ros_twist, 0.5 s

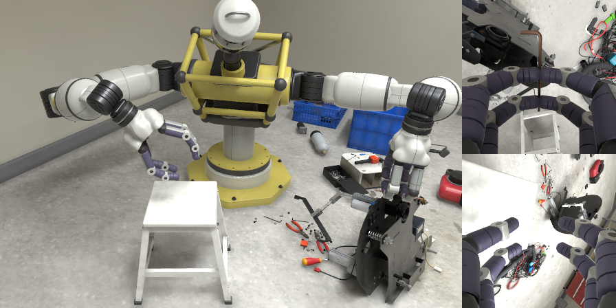R 748 -81 525, -21 65 -73, -34 65 68, 75, tips 29 -51 234, 29 50 235, -29 50 235, -29 -50 235. L 737 636 476, 5 -7 -100, 100 -4 5, 0, tips 29 10 209, 29 -9 209, -29 -10 209, -29 10 209. Camera 1892 290 1221, -86 -15 -49, -18 98 2

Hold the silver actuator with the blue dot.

right_twist: {linear: {x: -0.047, y: 0.291, z: -0.019}, angular: {x: 0.37, y: 0.06, z: 0.12}}
right_gripper: {position: 0.076}
right_thumb: {thumb_x: 0.000, thumb_y: 0.000, thumb_z: 0.000}
right_index: {index_x: 0.000, index_y: 0.000, index_z: 0.000}
right_middle: {middle_x: 0.000, middle_y: 0.000, middle_z: 0.000}
right_ring: {ring_x: 0.000, ring_y: 0.000, ring_z: 0.000}
left_twist: {linear: {x: -0.030, y: 0.044, z: -0.034}, angular: {x: 0.30, y: -0.07, z: -0.77}}
left_gripper: {position: 0.000}
left_thumb: {thumb_x: 0.000, thumb_y: 0.000, thumb_z: 0.000}
left_index: {index_x: 0.000, index_y: 0.000, index_z: 0.000}
left_middle: {middle_x: 0.000, middle_y: 0.000, middle_z: 0.000}
left_ring: {ring_x: 0.000, ring_y: 0.000, ring_z: 0.000}
